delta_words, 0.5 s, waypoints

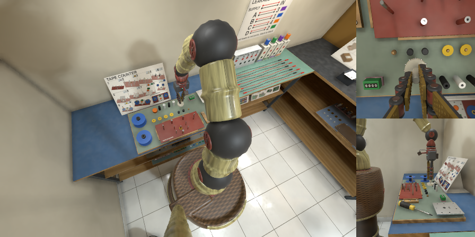R 21 782 593, 0 100 1, -93 0 -38, 11. Camera 1725, 0 87 49, 100 0 0

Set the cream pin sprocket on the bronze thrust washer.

R up 1 near 169 tipnear 1 close 11
